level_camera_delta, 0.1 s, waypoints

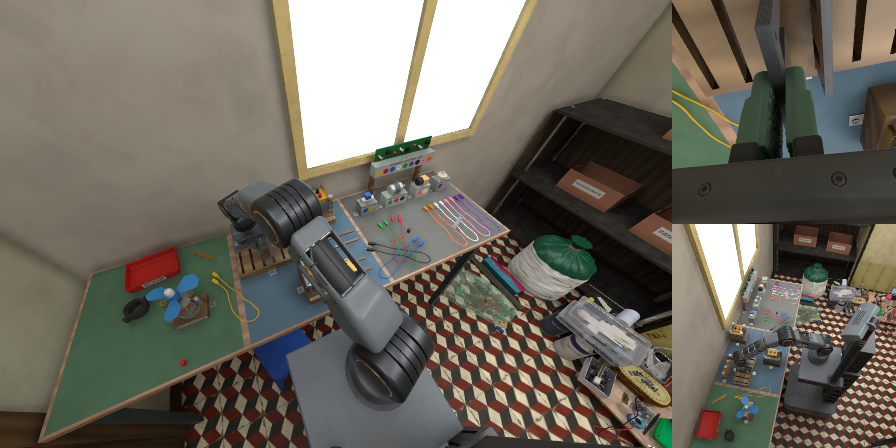R -285 644 484, 7 100 3, 91 -7 41, 7. Base. Camera 763, 0 75 67, 100 0 0

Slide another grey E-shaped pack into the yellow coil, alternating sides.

R537464459521500453498 B500500500
